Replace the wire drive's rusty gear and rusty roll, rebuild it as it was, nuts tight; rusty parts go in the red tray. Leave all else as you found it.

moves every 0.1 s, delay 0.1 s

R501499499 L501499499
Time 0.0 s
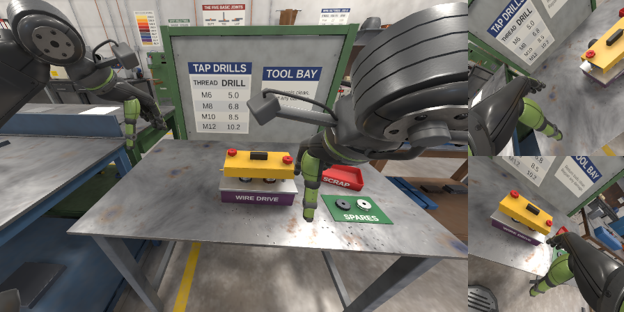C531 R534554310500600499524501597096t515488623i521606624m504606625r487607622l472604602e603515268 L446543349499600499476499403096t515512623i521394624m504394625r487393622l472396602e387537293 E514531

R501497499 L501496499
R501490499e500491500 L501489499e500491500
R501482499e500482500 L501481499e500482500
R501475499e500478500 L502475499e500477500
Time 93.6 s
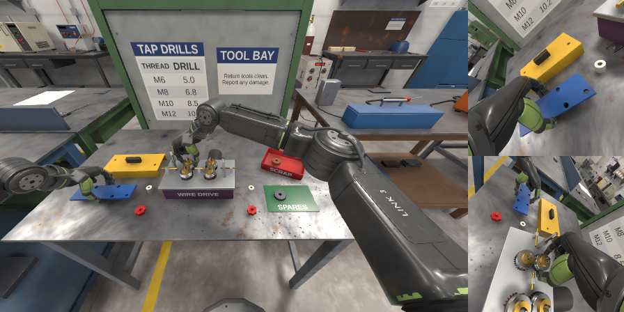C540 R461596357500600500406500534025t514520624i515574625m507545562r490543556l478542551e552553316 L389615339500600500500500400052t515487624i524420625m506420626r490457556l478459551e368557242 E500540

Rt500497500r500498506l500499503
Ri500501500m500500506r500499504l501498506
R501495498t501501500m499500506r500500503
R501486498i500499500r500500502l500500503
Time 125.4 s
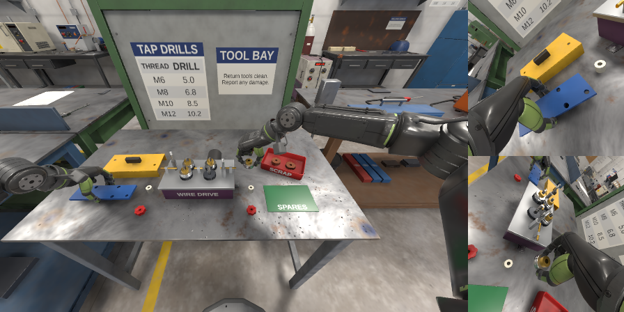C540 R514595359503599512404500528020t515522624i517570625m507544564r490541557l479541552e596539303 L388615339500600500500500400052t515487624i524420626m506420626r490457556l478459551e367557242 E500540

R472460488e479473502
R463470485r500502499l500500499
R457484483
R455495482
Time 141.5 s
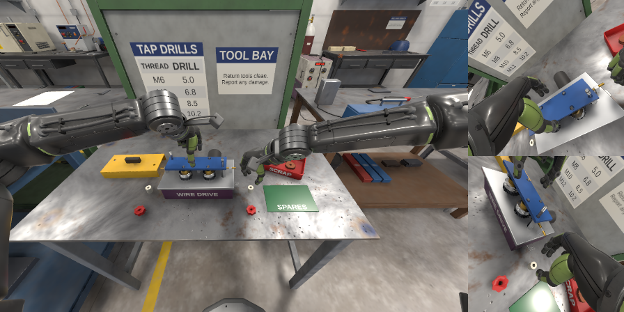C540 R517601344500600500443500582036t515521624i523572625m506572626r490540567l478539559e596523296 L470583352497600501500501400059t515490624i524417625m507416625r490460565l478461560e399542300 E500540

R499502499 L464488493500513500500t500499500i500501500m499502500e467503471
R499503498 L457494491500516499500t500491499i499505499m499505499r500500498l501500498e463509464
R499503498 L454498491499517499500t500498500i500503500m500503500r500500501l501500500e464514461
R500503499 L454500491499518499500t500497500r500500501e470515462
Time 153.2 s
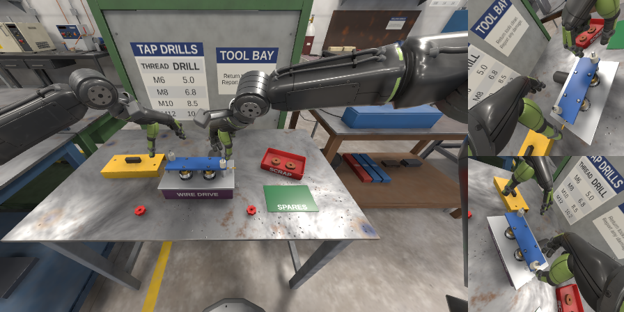C540 R493577348500600500443500582039t515518625i523577627m506568623r490540566l479539560e577511298 L449577357500600500442500419096t515512623i521394624m504394626r488393621l471396602e383547285 E500540

Rt500476497i494521496m499486461
hold
Ri498504499m501499490
Ri499500500m501499496
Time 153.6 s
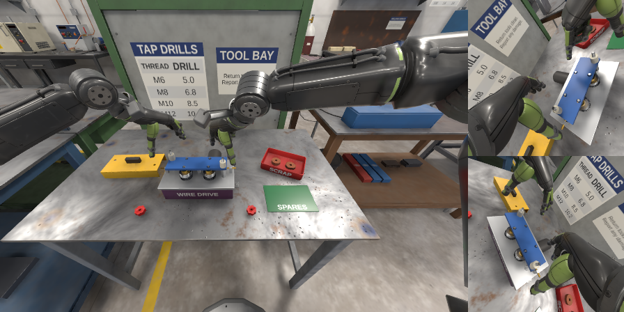C540 R493577348500600500443500582071t514489623i516606624m505544578r490540566l479539560e577511298 L449577357500600500442500419096t515512623i521394624m504394626r488393621l471396602e383547285 E500540

hold
R502499498t501504501i500496501 L500499499500499500500t500491501i500508501m500505499r500506500l501503502
R506499495t501509502i500495501m500500499r500500499 L494499502500497500500i500509501
R510499490r500500499 L485499505500495500500t500487501i500513501m500510500r500510500l501507504
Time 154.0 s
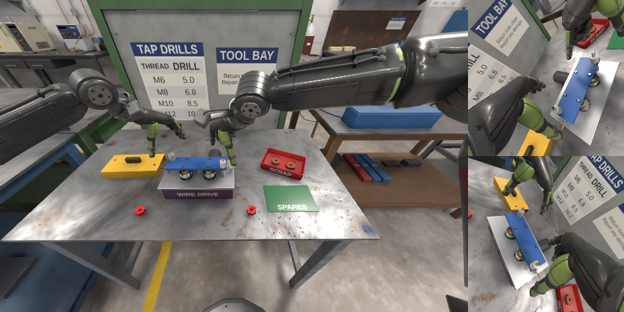C540 R493577348500600500443500582070t515489623i515604624m506543575r490540566l479539560e577511298 L449577357500600500442500418096t515510623i521396625m504395626r488394621l472397603e383547285 E500540

R516499483t500507500i500493500r499500500e516494489 L474500508500492500500t500486500i500513500m500513500r500513500l500508504
R522500477t500510500i500488501r500500501e521493485 L466503511500490500500t500487500i500512500m500513500r500513500l500508504
R526504473t499510499i499487500 L461508513500488500500t500486500i500511500m500512500r500512500l500509503
R527509472t500511500i500487500 L459513514500487500500t500485500i500512500m500512500r500512500l500510502
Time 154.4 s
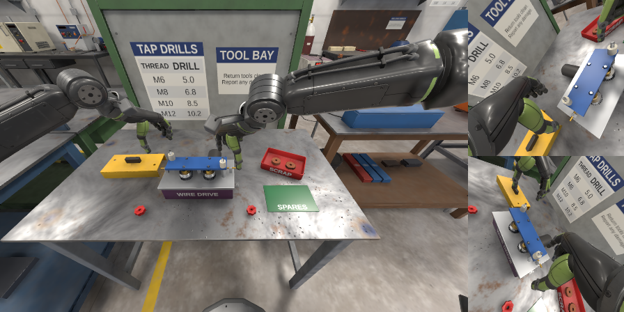C540 R499577341500600500443500582054t515500625i515594625m506543574r490540566l479539560e583509294 L438578361500600500452500412067t515493624i521413625m504409625r488410621l472406607e381548282 E500540

R525518475500500500500t500512500i500489500 L460518515500487501500t500488500i500512500m500512500r500512500l500514501e494505491
R521527479t500505500i500497500r500500499 L461520514501487501500t500497500i500505500m500512500r500512500l500512500e495505493
R517534482t500509500i500493500m500500498r500500497l500500498 L461521514501488500500t500498500i500505500m500505500r500505500l500510500e496505494
R514536485t500503500i500497500m500500501r500500499l501500500 L461522513500488500500t500499500m500505500r500504500l500504500e497508496
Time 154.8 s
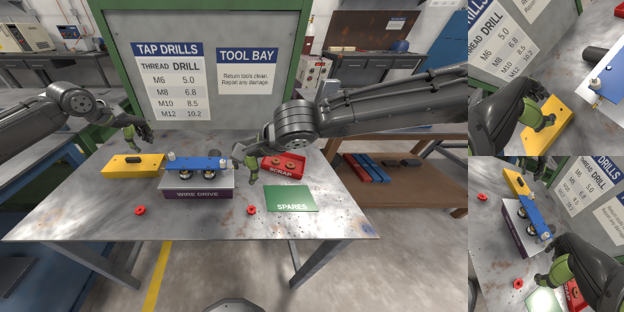C540 R509585331500600500443500582034t515513624i515580625m506543574r490540566l479539560e594511289 L420586368500600500470500405040t515480624i521426625m504424625r488424621l472421609e378551279 E500540

R512532488t500498500i500499500m500500501r500500501 L464519512500489500500t500498500l500503500e499506499
R510527489t500504499i500494499m500500501r500500501 L469517511500490500500m500501500l500501500e500506501
R508520491t500501500i500501500 L477512508501492501500t500493499i500504499m500502500e500505500
R506512494i500501500 L486507505501495501500t500498500i500501500m500501500
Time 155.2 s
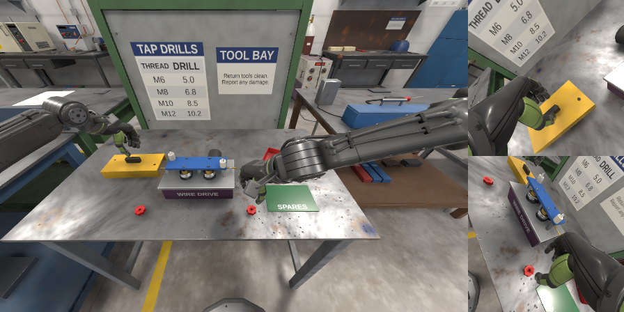C540 R515599325500600500443500582030t515515624i515577625m506543574r490540566l479539559e598517292 L404595373501600499487499401035t515479624i521429625m504428625r488428621l472426609e378553278 E500540

R503506497 L493503502i500499500
Rt500499500 L499500500500499500500t500502500
Lt500502500
hold
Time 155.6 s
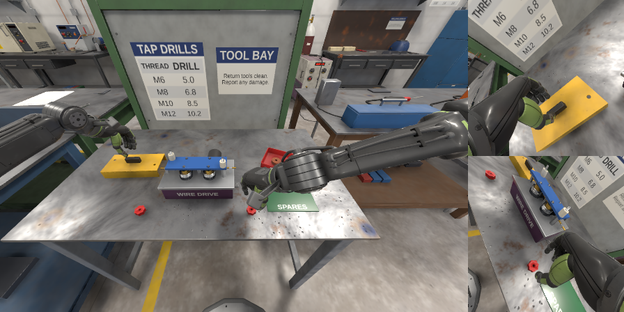C540 R516603324500600500443500582029t515516624i515578625m506543574r490540566l479539560e598520293 L399598375500600500491500400032t515476624i521429625m504429625r488428621l472426609e378554278 E500540

L501499499
L500504498500499500500
R501499499 L500510498500498500500
L500515498500498501500
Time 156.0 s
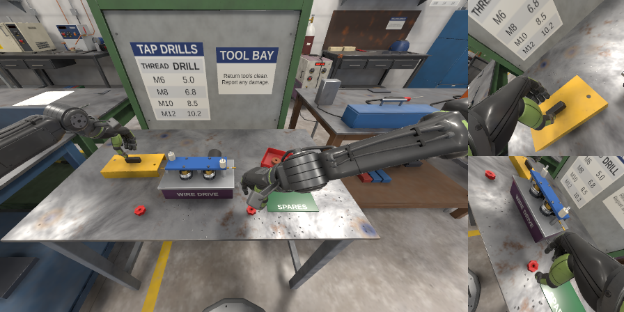C540 R516603324500600500443500582030t515516624i515578625m506543574r490540566l479539560e598520293 L399599375500600500493500400034t515477624i521429625m504429625r488428621l472426609e378555278 E500540

L500517499t500496500i500505500m500505500r500505500l500505500
L500514499501499500500
L501511499t500496500i500505500m500505500r500505500l500505500
L501505499500500500500t500497500i500505500m500505500r500505500l500505500
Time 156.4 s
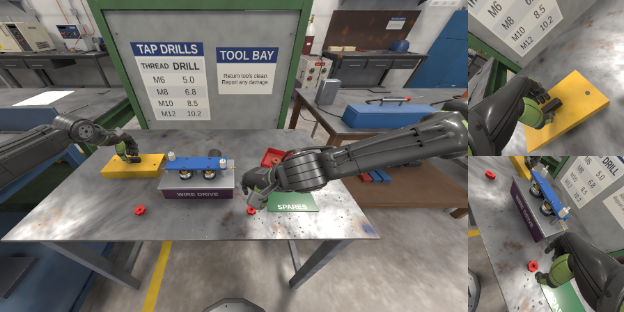C540 R516603324500600500443500582030t515516624i515578625m506543574r490540566l479539560e598520293 L399606375500600500495500400026t515474624i521433625m504434625r488432621l472431609e378557277 E500540

L501501499t500497500i500505500m500505500r500505500l500506500
Lt500497500i500505500m500505500r500505500l501506500
Lt500497500i500505500m500505500r500505500l501506500
Lt500496500i500505500m500505500r500505500l500506500
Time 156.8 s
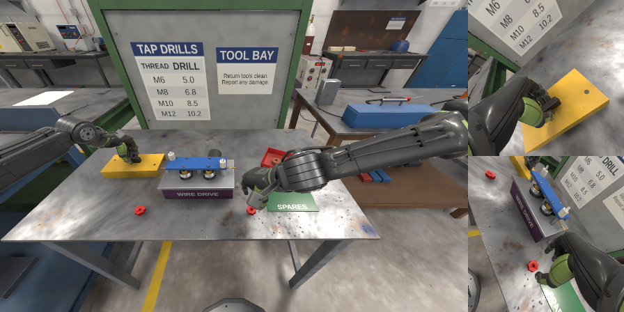C540 R516603324500600500443500582030t515516624i515578625m506543574r490540566l479539560e598520293 L399608375500600500494500400017t515471624i521439625m504439625r488438622l472437609e378557277 E500540

Lt500496500i500501500m500505500r500505500l500505500
Lt499500500i500501500m500501500r500506500l500505500
Lt500492498i500505498m500502499
Lt501484495i500510497m500503498r500502499
